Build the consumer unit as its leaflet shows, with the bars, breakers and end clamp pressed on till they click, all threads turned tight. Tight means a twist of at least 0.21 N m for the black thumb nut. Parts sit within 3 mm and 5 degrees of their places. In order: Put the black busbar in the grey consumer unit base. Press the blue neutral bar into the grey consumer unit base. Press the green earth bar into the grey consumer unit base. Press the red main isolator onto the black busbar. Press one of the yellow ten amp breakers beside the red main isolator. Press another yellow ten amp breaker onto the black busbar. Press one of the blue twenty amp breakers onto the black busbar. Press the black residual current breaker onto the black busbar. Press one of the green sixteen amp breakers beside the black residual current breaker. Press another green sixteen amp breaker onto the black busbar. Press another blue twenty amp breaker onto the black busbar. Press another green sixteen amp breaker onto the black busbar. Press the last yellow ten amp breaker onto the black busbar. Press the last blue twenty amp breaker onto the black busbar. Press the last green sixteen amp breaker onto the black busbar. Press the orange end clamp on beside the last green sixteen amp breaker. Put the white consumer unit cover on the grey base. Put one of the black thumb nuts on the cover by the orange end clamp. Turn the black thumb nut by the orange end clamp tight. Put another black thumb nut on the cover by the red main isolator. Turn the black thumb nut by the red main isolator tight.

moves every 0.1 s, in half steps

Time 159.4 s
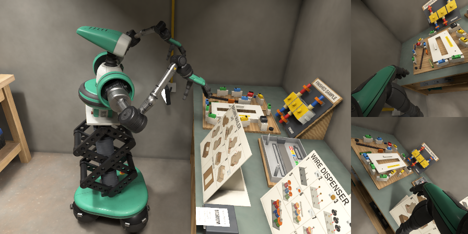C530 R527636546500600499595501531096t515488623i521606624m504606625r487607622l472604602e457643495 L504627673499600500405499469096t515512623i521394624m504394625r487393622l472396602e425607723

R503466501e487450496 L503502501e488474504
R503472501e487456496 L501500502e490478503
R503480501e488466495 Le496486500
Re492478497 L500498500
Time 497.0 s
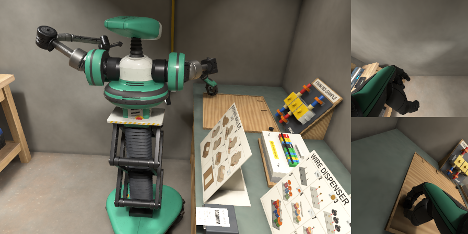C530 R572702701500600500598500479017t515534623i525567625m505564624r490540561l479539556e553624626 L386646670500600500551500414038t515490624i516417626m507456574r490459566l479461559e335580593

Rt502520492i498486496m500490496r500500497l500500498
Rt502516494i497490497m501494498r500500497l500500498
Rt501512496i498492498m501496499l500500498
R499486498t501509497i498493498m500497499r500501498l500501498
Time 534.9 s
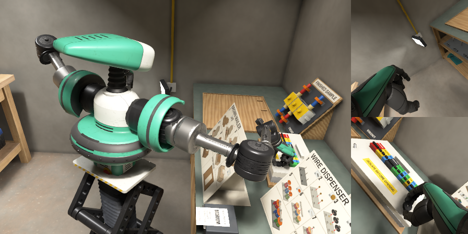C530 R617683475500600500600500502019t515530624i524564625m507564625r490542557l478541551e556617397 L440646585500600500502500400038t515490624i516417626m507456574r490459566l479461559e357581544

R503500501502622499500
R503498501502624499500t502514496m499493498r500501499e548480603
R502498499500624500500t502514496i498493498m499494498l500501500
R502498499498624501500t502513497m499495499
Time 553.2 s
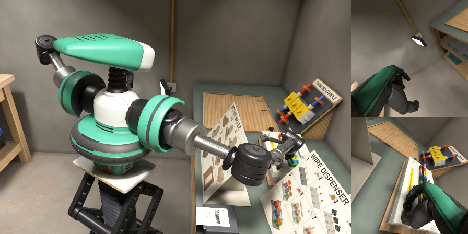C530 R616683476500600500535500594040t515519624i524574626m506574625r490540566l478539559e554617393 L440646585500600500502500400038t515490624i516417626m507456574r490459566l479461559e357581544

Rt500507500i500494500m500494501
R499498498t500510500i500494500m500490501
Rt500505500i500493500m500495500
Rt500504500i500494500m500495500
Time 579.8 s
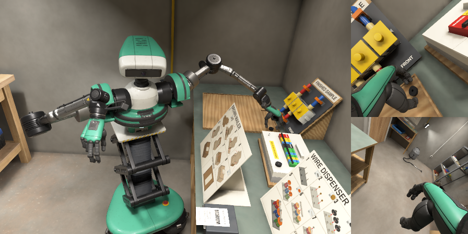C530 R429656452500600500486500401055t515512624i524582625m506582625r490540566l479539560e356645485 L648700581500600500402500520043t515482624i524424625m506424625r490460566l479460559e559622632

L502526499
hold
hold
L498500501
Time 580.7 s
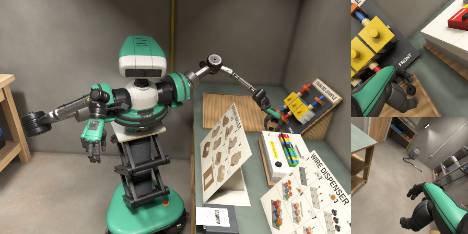C530 R429656452500600500486500401055t515512624i524582625m506582625r490541566l479539560e356645485 L648702581500600500402500520043t515482624i524424625m506424625r490460566l479460559e560622631

hold
hold
Lt500494500i500505500m500506500
Lt500489500i500511500m500511500
Lt500497500i500503500m500503500
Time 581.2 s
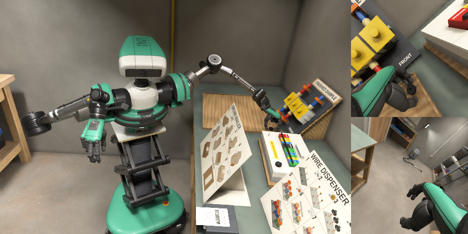C530 R429656452500600500486500401055t515512624i524582625m506582625r490541566l479539560e356645485 L648702582500600500402500520033t515478624i524429625m506429625r490460566l479460559e559622631

Lt501479495i499509498m500509497r500500498l500500499
Lt504461483i498519494m499518492r500500497l500500497
Lt507451472i497526490m499525488l501500497
Lt506457475i497526490r500500497
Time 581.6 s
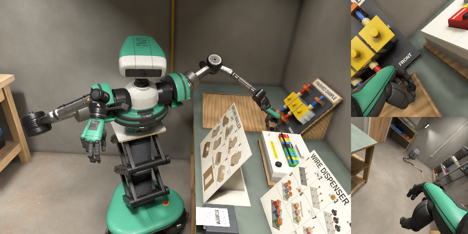C530 R429656452500600500486500401055t515512624i524582625m506582625r490541566l479539560e356645485 L648703582500600500402500520017t516467622i524433625m506435624r490460564l479460557e560622631

Lt505463480i496524491m499520491r500500497l501499498
Lt503470486i496520493m499517493l501499498
Lt503476490i497515495m500512495r500500497l500500498
Lt501481493i499512497m501509497l500500498
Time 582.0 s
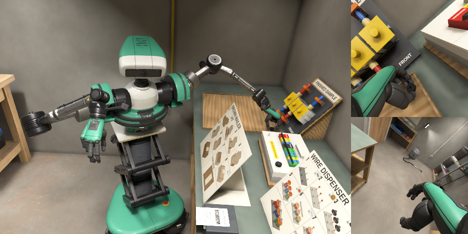C530 R429656452500600500486500401055t515512624i524582625m506582625r490541566l479539560e356645485 L648703581500600500402500520018t516467623i523433625m506436624r490460561l479460554e560622631

Lt500484495i499510498m500507498r500500497l500500498
Lt500487496m500506498l500499498
Lt500489496i499509497m500505498r499499498
L498488501t500489497i499508498l500499499
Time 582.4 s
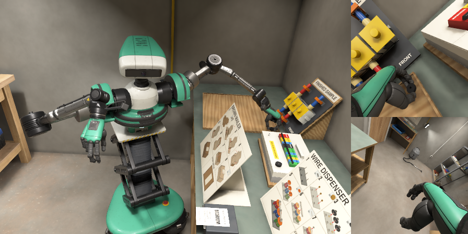C530 R429656452500600500486500401055t515512624i524582625m506582625r490541566l479539560e356645485 L648702581500600500402500520019t516469623i524434625m506435624r490459558l479459552e560622631

L498464501t500489497i499507498m500504499r500499499l500499499
L500428500500498500500t501484495i498509498m500506498r500499499
L497396499500496500500t501482494
L496374500500490500500t502481494i498511497m500509497r500499499
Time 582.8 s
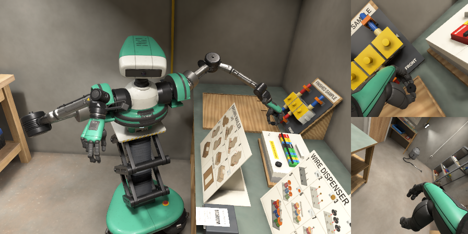C530 R429656452500600500486500401055t515512624i524582625m506582625r490540566l479539560e356645485 L648690581500600500402500519019t515469623i523434625m506435625r490458557l478458551e556619633

L492366497500484500500t501482494r500499499
L488380495501468502500t502480493i499513496
L482408491499450503500t502479492i499514496m500510496
L477446489499432503500t502477492m500511496
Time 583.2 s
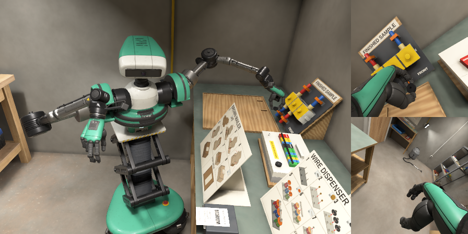C530 R429656452500600500486500401055t515512624i524582625m506582625r490541566l479539560e356645485 L646666580500600500400500497019t515469623i524434625m506436625r490457556l478458551e553612632

L471476488501422502500t502478492m500510496
L470494486501416502500t502480493i498512496
L470502486501414502500t502482494i498511497m500508497
L470504486499414503500t501484495i498510497m499507498
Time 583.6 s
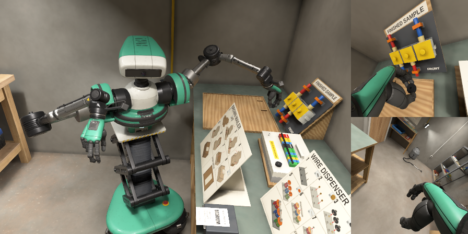C530 R429656452500600500486500401055t515512624i524582625m506582625r490541566l479539560e356645485 L640662578500600500414500450019t515469624i524435625m507436625r490457556l478458551e557606623

L469504487499416503500t501485496m499506498e534494442
L472502489501426502500t501486496i498509498e529496447
L478502493501442502500t501487496i498508498m500505498
L488500495501464502500
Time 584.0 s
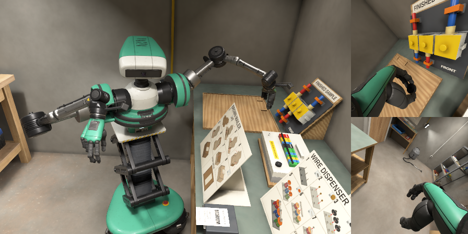C530 R429656452500600500486500401055t515512624i524582625m506582625r490540566l479539560e356645485 L634663575500600500456500410019t515469624i524434625m506436625r490457556l478458551e563606613

L495500498499484503500t501488497
Lt501493498i499505498m501502499
hold
hold
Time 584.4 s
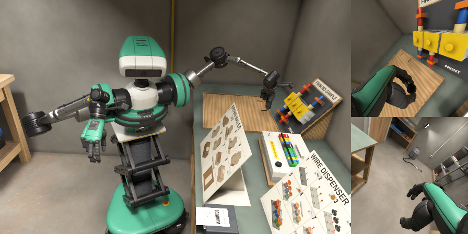C530 R429656452500600500486500401055t515512624i524582625m506582625r490540566l479539560e356645485 L633663575499600500463500407020t515470624i523434625m506435625r490457556l478458551e564606612

Lt501489497i499507499m500504499 B499500496
Lt501485496i499509498m499506498 B497501485
Lt501483495m499507498 B494502470
Lt501485495 B491503454
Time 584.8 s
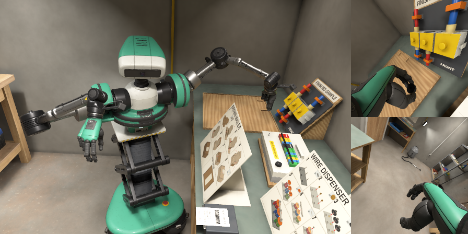C530 R424656454500600500482500402055t515512624i524582625m506582625r490541566l479539560e353645490 L633663568499600500459500409019t515469624i523434625m506436625r490457556l478458551e565606608

Lt501487496m500505498 B488504442
Lt501489497i499508498m500504498 B486505432
Li499507498 B485505426
L501500502t501490498m500503499 B485505424
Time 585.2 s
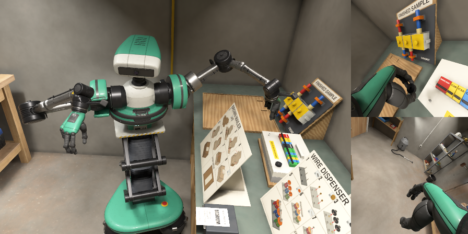C530 R405656465500600500467500406055t515512624i524582625m506582625r490540566l479539560e338645515 L629663545499600500445500416019t515470624i523434625m506436625r490457556l478458551e569606593

B485505426
Lt501490497 B486505432
Li499506498 B488504441
Lt501491497 B491503454
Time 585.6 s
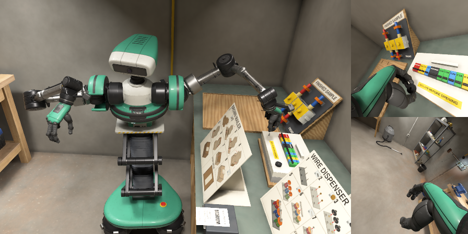C530 R383656483500600500448500414055t515512624i524582625m506582625r490540566l479539560e328645544 L619663516499600500429500429020t515470624i523434625m506436625r490457556l478458551e569606575

B494502470
Lt501488497i499507498m500504498 B498501486
Lt501486496i499508498m500505498
Lt501485496i499509498m500506498
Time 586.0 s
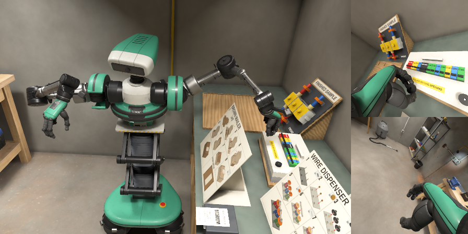C530 R377656490500600500442500418055t515512624i524582625m506582625r490541566l479539560e326645552 L614663506499600500424500435020t515470624i523434625m506436625r490457556l478458551e569606570

hold
hold
Lt501487496m500505498
Lt501489497i499508498m501504499
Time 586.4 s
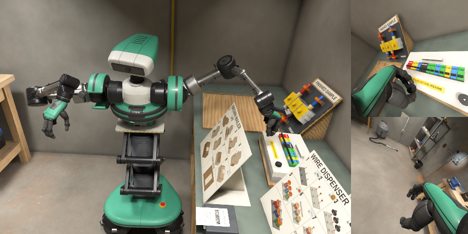C530 R377656490500600500442500418055t515512624i524582625m506582625r490541566l479539560e326645552 L614663506499600500424500435019t515469624i523434625m506436625r490457556l478458551e569606570

Li499507498
Lt500490497m500503499
Lt500491498i499506498
Lt500492498m500503499
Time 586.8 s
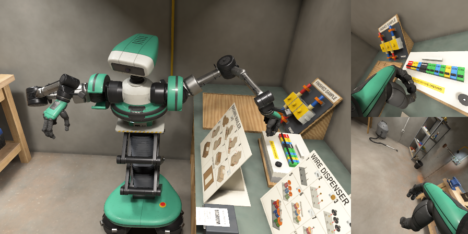C530 R377656490500600500442500418055t515512624i524582625m506582625r490540566l479539560e326645552 L614663506499600500424500435020t515470624i524434625m506435625r490457556l478458551e569606570

L503500510500498500500t501492498
L511498530500494500500t501491498
L523498558500490500500
L532498585500486500500
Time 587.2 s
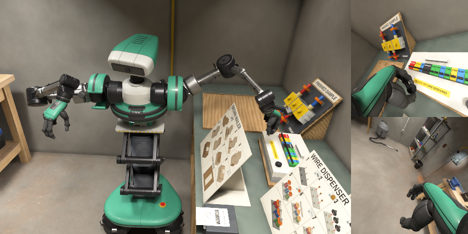C530 R377656490500600500442500418055t515512624i524582625m506582625r490541566l479539560e326645552 L617663512499600500427500432020t515470624i524435625m507436625r490457556l478458551e569606574

L537500600500484500500
L537500604500482500500t502489497i499506499m500504499
L535500595502484499500t502487496i499507498m500504498
L527500571502488499500t502486496i499508498m500505498
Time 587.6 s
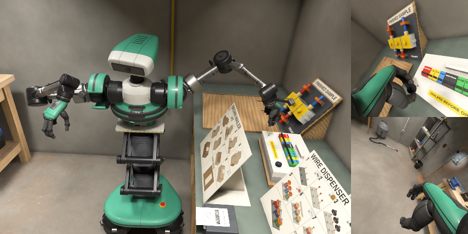C530 R377656490500600500442500418055t515512624i524582625m506582625r490540566l479539560e326645552 L624663532499600499435499424020t516470624i524434625m507436625r490457556l478458551e566604587

L516498545502492499500t501487496
L508498521t500492498i499506498m500503499
hold
hold
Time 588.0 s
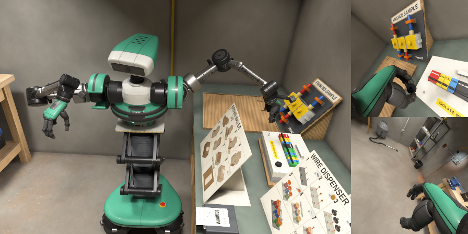C530 R377656490500600500442500418055t515512624i524582625m506582625r490541566l479539560e326645552 L627663538500600500438500422020t516470624i524434625m507436625r490457556l478458551e565604589

Lt501490497
L500508500t501488497i499507499m500504499
L502524499
L503544501i499507498
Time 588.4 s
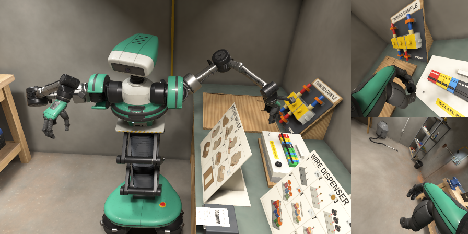C530 R377656490500600500442500418055t515512624i524582625m506582625r490540566l479539560e326645552 L627665538500600500438500422020t516469624i524434626m507435625r490457556l478458551e565604589

L504562500t501490497
L504566500t501492498i499506498m500503499e511512490
L502556499
L500534500
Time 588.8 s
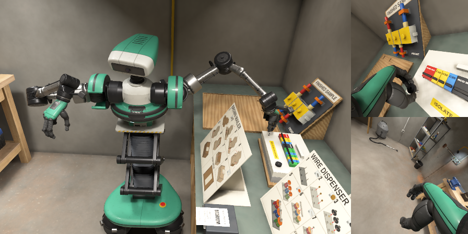C530 R377656490500600500442500418055t515512624i524582625m506582625r490541566l479539560e326645552 L628677538500600500438500422020t516470624i524434625m507435625r490457556l478458551e567607588

L500516500
hold
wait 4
L498498501
L499498503
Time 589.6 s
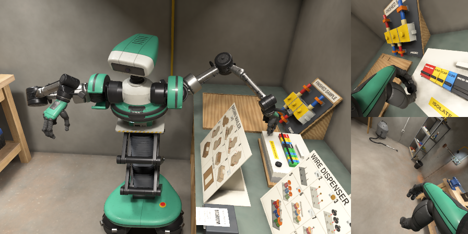C530 R377656490500600500442500418055t515512624i524582625m506582625r490540566l479539560e326645552 L627679538500600500438500422020t516470624i524434625m507435625r490457556l478458551e568607587

hold
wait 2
L500502500
L498506501
L498508501
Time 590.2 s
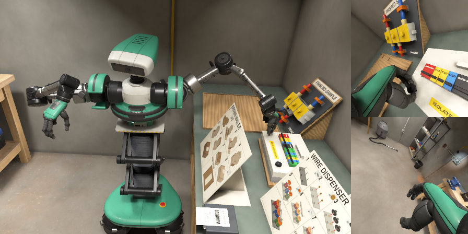C530 R377656490500600500442500418055t515512624i524582625m506582625r490541566l479539560e326645552 L627679538500600500438500422020t516470624i524434625m507435625r490457556l478458551e567607587

L500508500
L500508500
L500508500
hold
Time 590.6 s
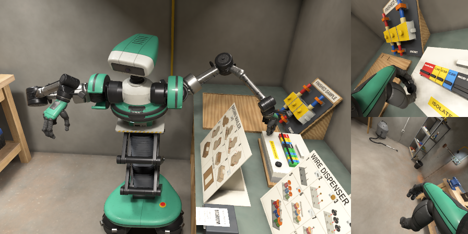C530 R377656490500600500442500418055t515512624i524582625m506582625r490541566l479539560e326645552 L627681538500600500438500422020t516470624i524434625m507435625r490457556l478458551e568608587

hold
hold
L500506500
L500510500500506500500
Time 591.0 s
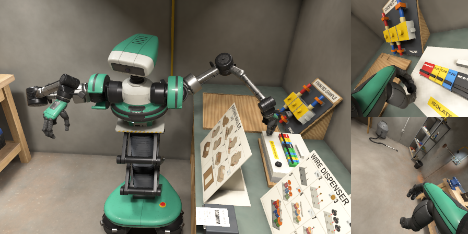C530 R377656490500600500442500418055t515512624i524582625m506582625r490540566l479539560e326645552 L627682538500600500438500422020t516470624i524434625m507435625r490457556l478458551e568608587

L498508501500530500500
L498502501499560498500
L498502501499586498500t502489497m499504499
L496502502499602498500t501490497
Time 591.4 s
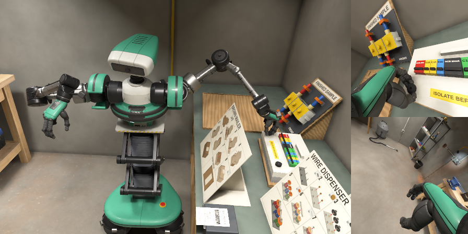C530 R376656490500600500442500418055t515512624i524582625m506582625r490541566l479539560e326645552 L627683538500600500410500457020t517469624i524434625m506436625r490457556l478458551e564605595

L496500502498610501500t501488496i499508498m500504498
L499500503498610501500t501487496i499510498m500505498
L499500503499602498500t500485495i498512497m500507497
L498500501498594496500t500483495i498513497m500508497
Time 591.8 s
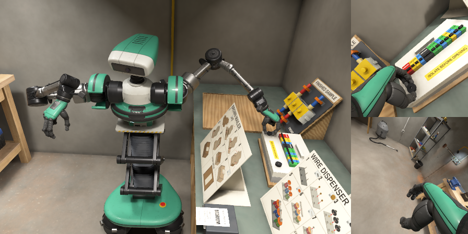C530 R377656490500600500442500418055t515512624i524582625m506582625r490541566l479539560e326645552 L627683539500600501404500529019t517468624i523433626m506436625r490457556l478458551e556608611

L499500503499588498500t500484495e495572561
L499498503500588500500t501485495e511618562
L499498503498588501500t500487496i499510497m500507497e520634544
L499500503498594501500t500489496m500506497
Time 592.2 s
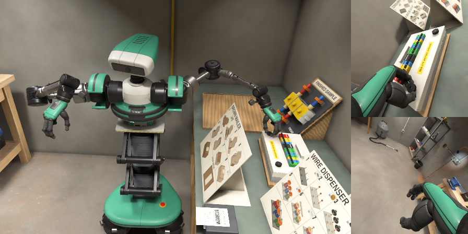C530 R377656490500600500442500418055t515512624i524582625m506582625r490541566l479539560e326645552 L628683539500600500432500574019t516468624i523433626m506435625r490457556l478458551e558628622

L499498503500600500500t500490497i499509497m500506498
L500498500500606500500t500491497i499510497m500506498
L500498500500610500500t501486495i498513496m500509497
L501498502500614500500t501483494i498514496m500510496
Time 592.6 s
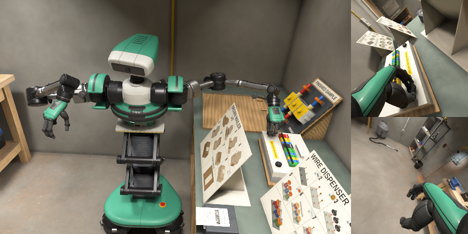C530 R377656490500600500442500418055t515512624i524582625m506582625r490541566l479539560e326645552 L628683539500600500508500600019t516468624i523433625m506435625r490457556l478458551e566643615

L501498502499614498500t502482494
L499498503499606498500
L499498503500594500500t501484495i499513497m500509497
L499498503502564499500t502482494i499514496m500510496
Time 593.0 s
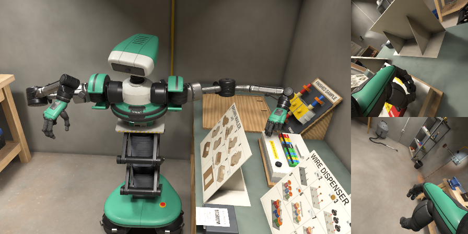C530 R377656490500600500442500418055t515512624i524582625m506582625r490541566l479539560e326645552 L629683539500600499570501571019t515468624i524434625m506435625r490457556l478458551e576644595

L499498503502530499500i498513496
L498498505502508499500t502483495i498512497m500508497
L498498505t502485495i498510497m500507497
Lt502487496m500506498
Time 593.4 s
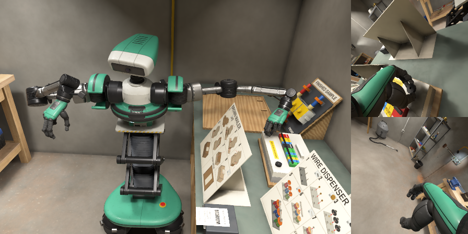C530 R377656490500600500442500418055t515512624i524582625m506582625r490540566l479539560e326645552 L629683539500600500575500566019t514469624i523434625m506435625r490457556l478458551e578644590

L499498503t501493498i499504499m500503499
L499496498t501500500i500499500m500501500
L498496496t500501500m500499500
Lt500501500i500498500m500498500
L499498498500480500500t500501500i500498500m500497500
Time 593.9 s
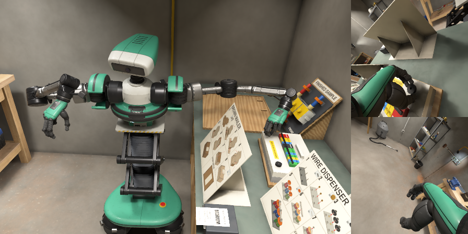C530 R377656490500600500442500418055t515512624i524582625m506582625r490541566l479539560e326645552 L628683538500600500575500567024t515472624i523432625m506434625r490457556l478458551e578644590

L498498501500450500500t500502500i500496500m500496500
L497496504500418500500t500509500i500493500m500493500r500502503l500500502
L497496504501398502500t501510500i500495500m500494500r500502506l500501504e449492607
L496496502499386503500r500502506l501503504
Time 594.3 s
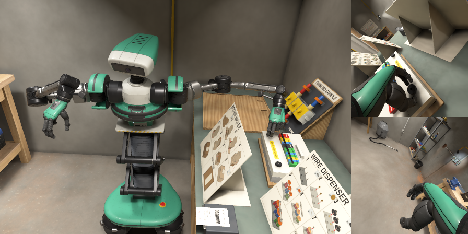C530 R377656490500600500442500418055t515512624i524582625m506582625r490540566l479539560e326645552 L628683539500600501526499597039t515480624i523426626m506427625r490459560l478459554e572644605

L496498502498384501500t500502500r500500503l501502505
L496498500498388501500r500500502l500500503
L497498499500394500500t500499500r500500502l500500503
L499498498500398500500
